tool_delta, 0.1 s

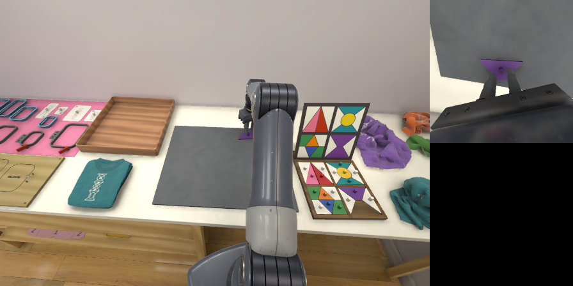R 165 636 690, 1 100 1, -90 1 -43, 25. Base. Camera 690, 0 73 69, 100 0 0

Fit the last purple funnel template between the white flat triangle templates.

R500499504 B500500500
